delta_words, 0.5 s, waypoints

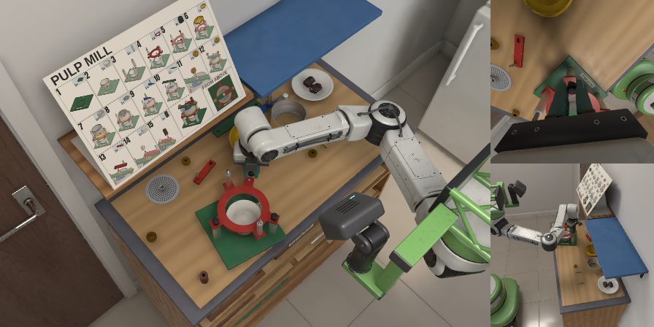R 21 1198 719, 0 100 0, 100 0 -6, 18. Base. Camera 1359, 0 85 53, 100 0 0

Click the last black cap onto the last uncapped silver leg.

R left 7 up 1 near 5 tipaway 0 close 17 B500500500
